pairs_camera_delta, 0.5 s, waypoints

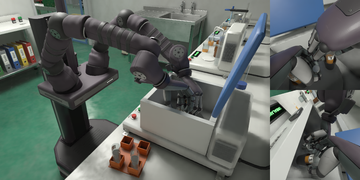R 173 84 715, 31 92 24, 77 -39 50, 39, tips 14 15 140, 21 69 141, 4 69 141, -12 68 136, -27 71 121. L 208 93 778, -24 94 22, -75 -33 58, 21, tips 15 -24 139, 21 -59 140, 4 -61 141, -12 -56 136, -27 -59 121. Camera 591, -1 -85 -53

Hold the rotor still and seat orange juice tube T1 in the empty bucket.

R: position x=+0 y=-36 z=-22 grip=+5 thumb thumb_x=+1 thumb_y=-3 thumb_z=+0 index index_x=+0 index_y=+2 index_z=+0 middle middle_x=+0 middle_y=+3 middle_z=+0 ring ring_x=+0 ring_y=+4 ring_z=+0 little little_x=+0 little_y=+4 little_z=+0 | L: position x=+0 y=+0 z=+0 grip=+7 thumb thumb_x=+0 thumb_y=+4 thumb_z=+0 index index_x=+0 index_y=-4 index_z=+0 middle middle_x=+0 middle_y=-4 middle_z=+0 ring ring_x=+0 ring_y=-4 ring_z=+0 little little_x=+0 little_y=-4 little_z=+0
